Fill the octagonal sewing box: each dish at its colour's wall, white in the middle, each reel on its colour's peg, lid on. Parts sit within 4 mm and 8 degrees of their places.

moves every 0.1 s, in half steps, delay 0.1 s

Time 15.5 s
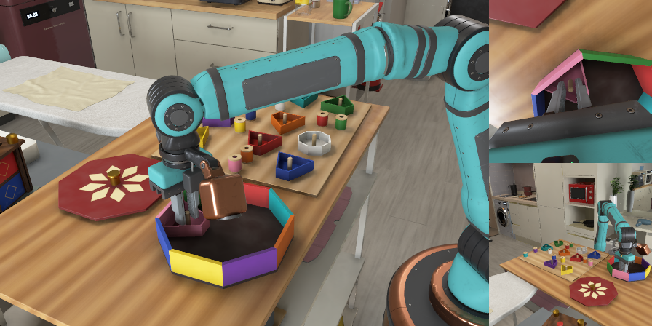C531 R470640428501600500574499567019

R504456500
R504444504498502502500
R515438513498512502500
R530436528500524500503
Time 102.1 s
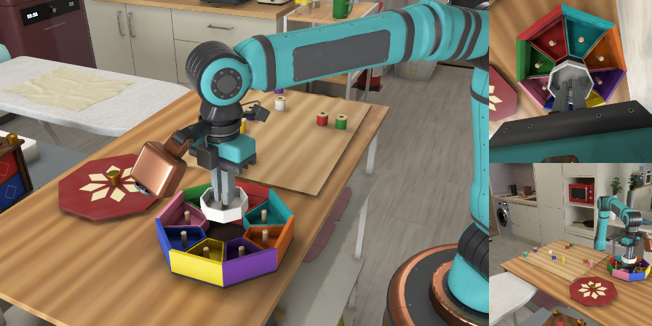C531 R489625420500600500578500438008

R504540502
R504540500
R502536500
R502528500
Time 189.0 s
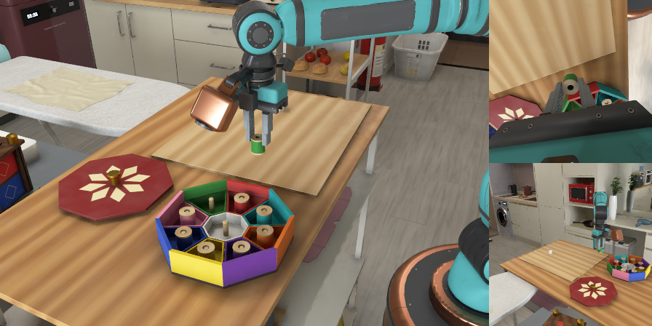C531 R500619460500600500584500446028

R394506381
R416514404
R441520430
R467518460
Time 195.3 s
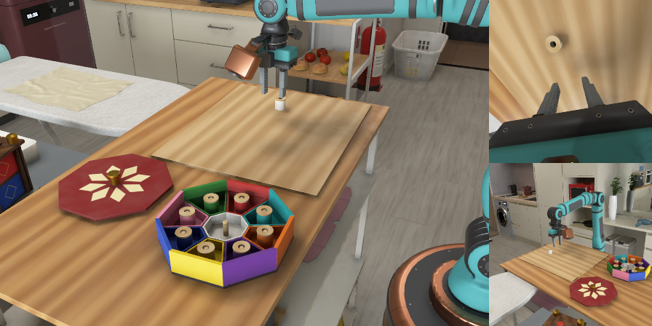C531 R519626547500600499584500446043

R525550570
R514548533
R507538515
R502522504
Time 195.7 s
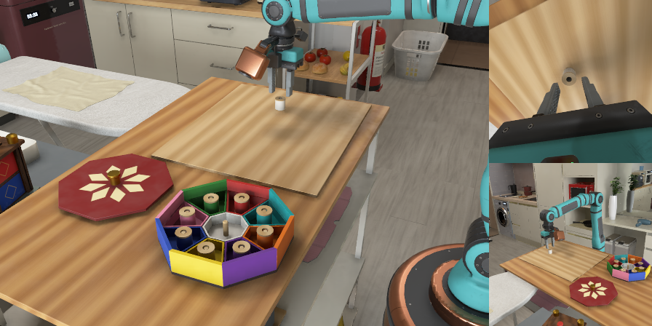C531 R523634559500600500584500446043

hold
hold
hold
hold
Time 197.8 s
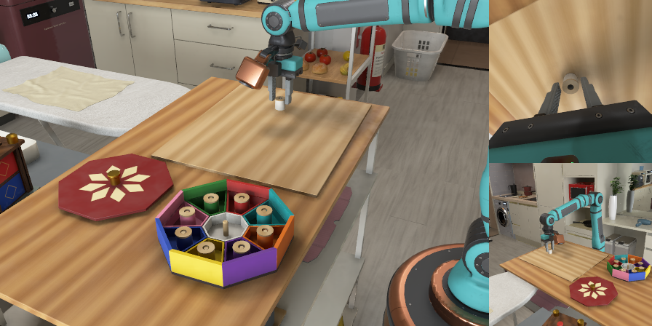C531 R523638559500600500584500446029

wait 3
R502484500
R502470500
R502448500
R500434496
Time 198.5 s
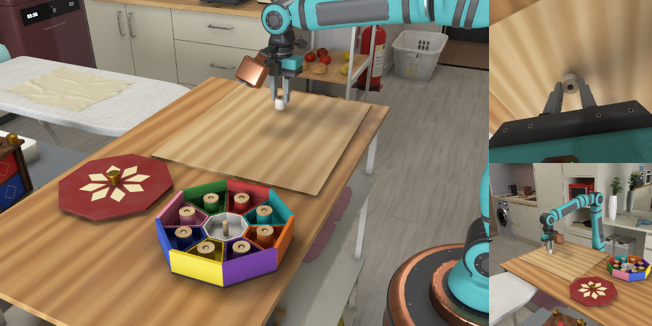C531 R523636559500600500584500446029

R497422480
R491418455
R482428415
R472442378
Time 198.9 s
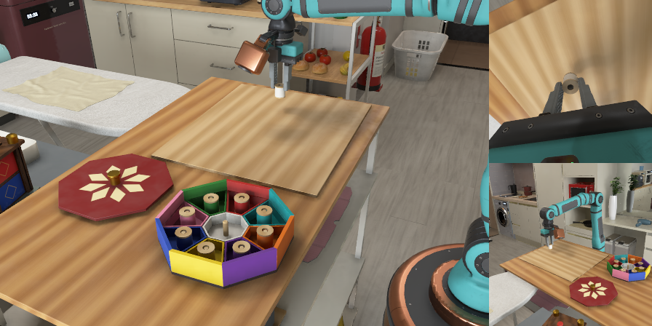C531 R522625556500600500584500446029

R464464347
R461480333
R460492327
R460496327
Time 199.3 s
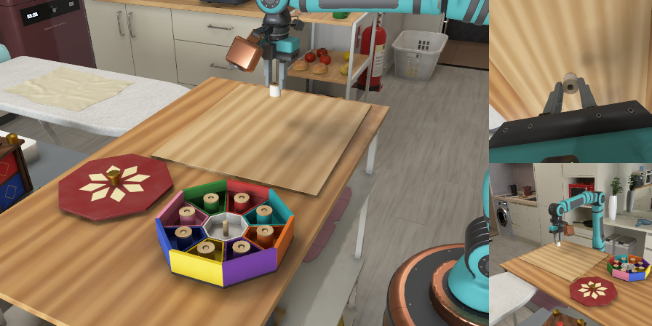C531 R516619533500600501584500446029

R460498325
R460498325
R460498325
R460498325
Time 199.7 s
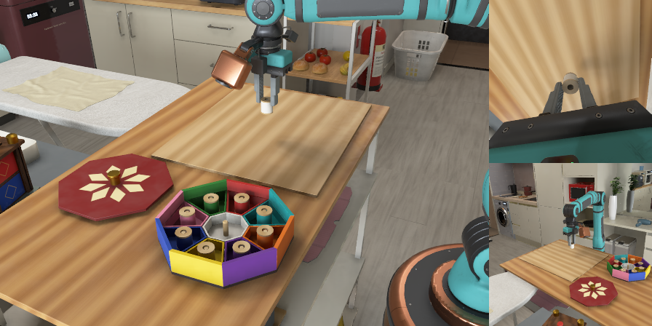C531 R509619504501600501584500446029

R460500325
R460500325
R460500327
R460498327
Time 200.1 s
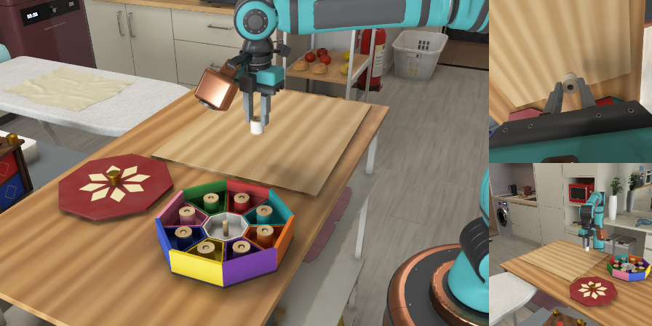C531 R503619480501600501584500446029

R460498327
R460500325
R460500325
R460500327
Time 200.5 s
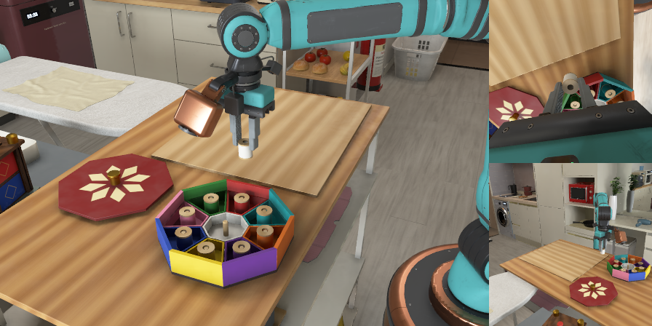C531 R496619450500600501584500446029

R461502337
R466506349
R472514380
R482520413
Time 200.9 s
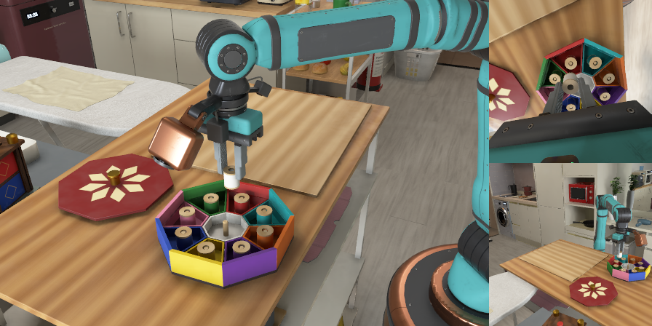C531 R490620426501600500584500446029

R489516449
hold
hold
hold
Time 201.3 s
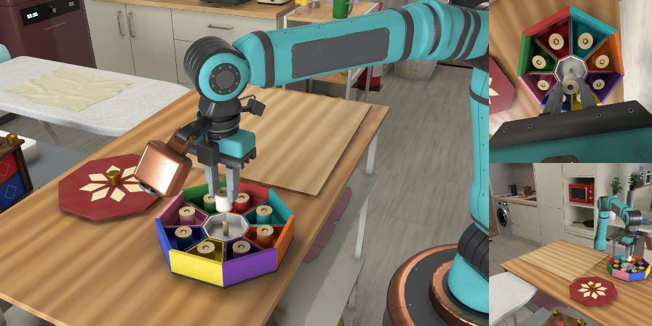C531 R488622420500600500584500446029

R502498500
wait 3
R504496502
hold
R504496504
hold
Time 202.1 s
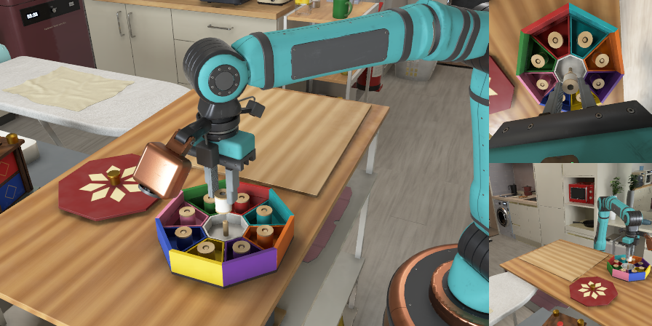C531 R488622420500600500584500446029

hold
hold
R504510500
R504524500
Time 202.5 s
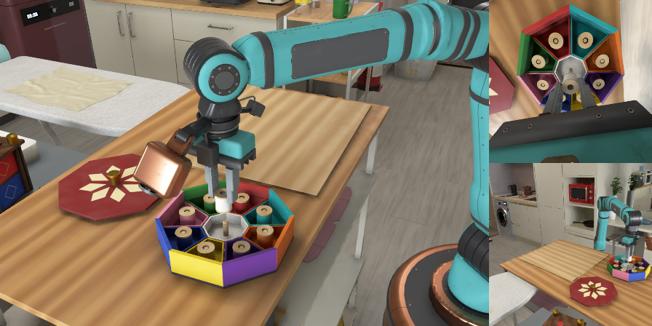C531 R488623420500600500584500446029

R504534500
R504536500
R504532500
R504524500
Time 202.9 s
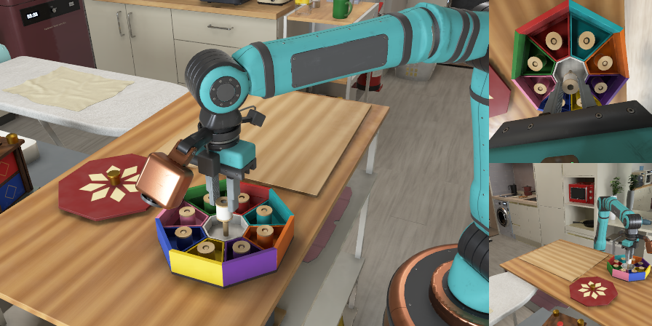C531 R489628420501600500584499446029

R502514502
hold
hold
hold
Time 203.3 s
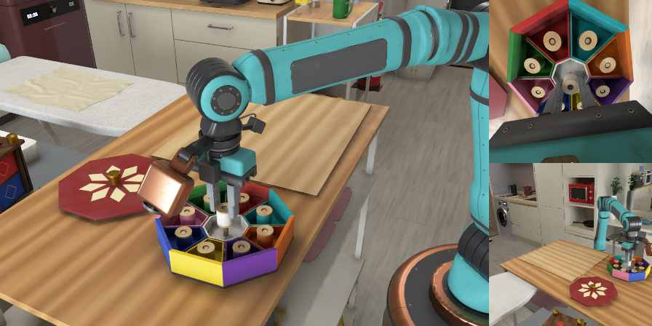C531 R488630420500600500584500446029

hold
R502512500
R502526500
R502536500
R502536500
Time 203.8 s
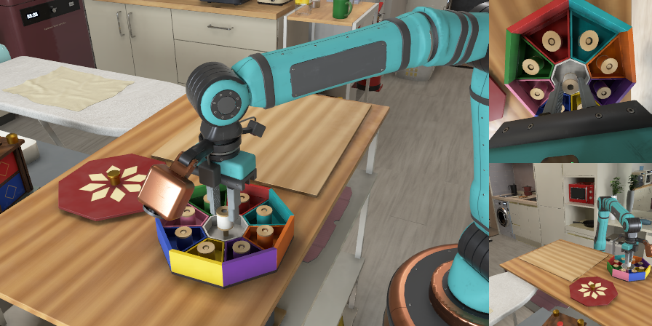C531 R488634420501600500584499446029

R504528500
R504518500500500502510
R504506500500500502507
hold
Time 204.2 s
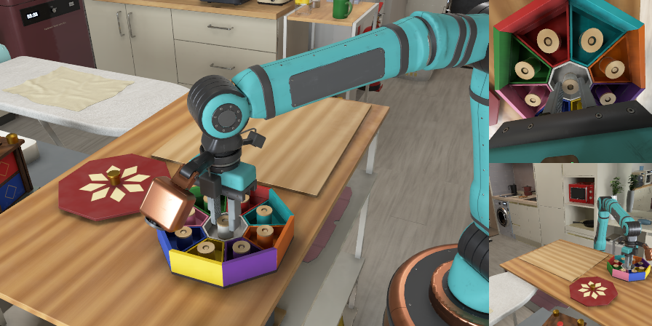C531 R488638420500600500584500446038

hold
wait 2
R502490500
R502482500
R502470500
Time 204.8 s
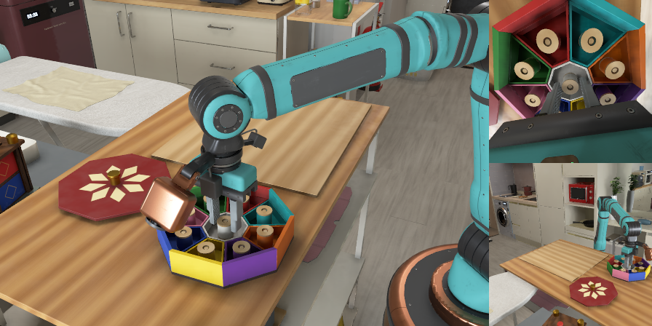C531 R489637420500600500584500446036

R500460504
R487448511
R468442526500500500506
R434448550
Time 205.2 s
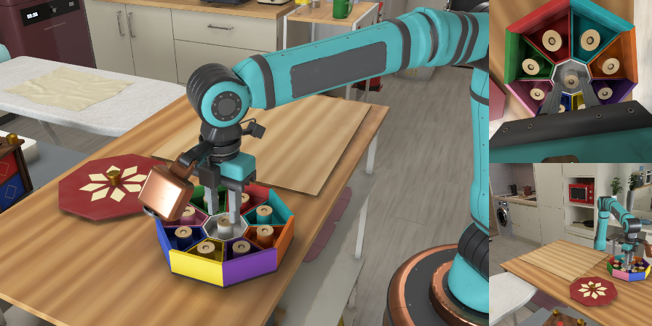C531 R486629422500600500584500446042

R401458575
R373474596
R358486607
R350494612
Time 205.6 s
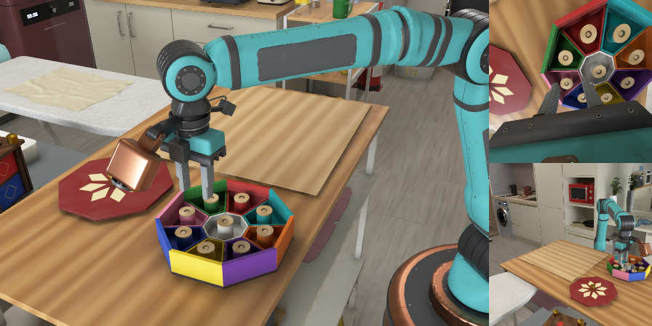C531 R470625434500600500584500446042

R348496614
R348498614
R350502612
R356514609
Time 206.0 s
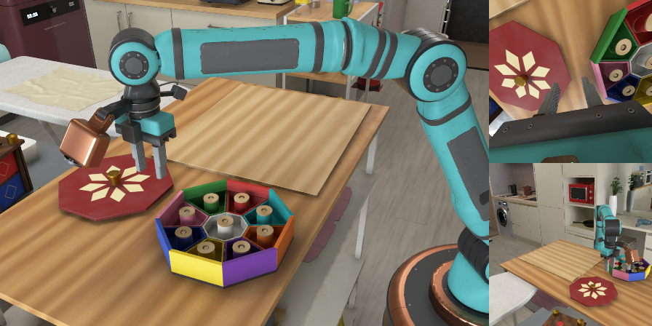C531 R446625451500600500584499446042

R369528599
R403546574
R441556548
R472552524
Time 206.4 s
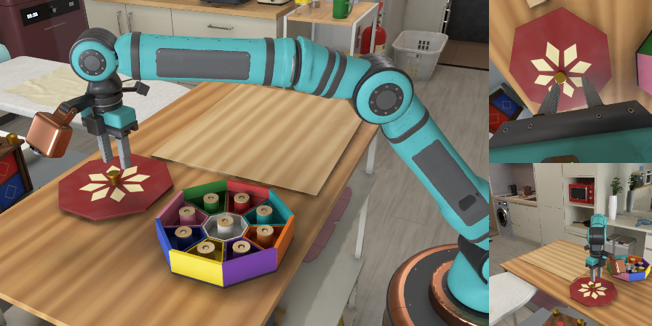C531 R429632464500600500584499446042

R491540511
R498524504
hold
R502502500
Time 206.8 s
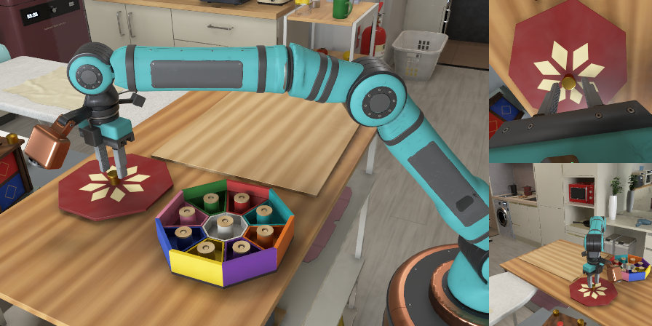C531 R427637465500600500584500446042

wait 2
R502498504
R500500506
R500506506
R500512504
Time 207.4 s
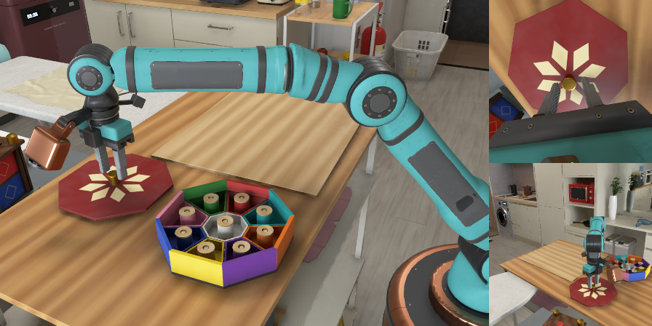C531 R427637465500600500584500446042

R502516502
R502518502
R504516500
R504512500
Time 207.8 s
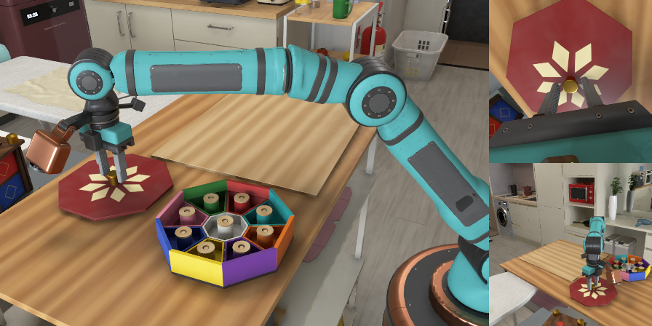C531 R427640466500600500584500446042

hold
hold
hold
R502496502500500500460
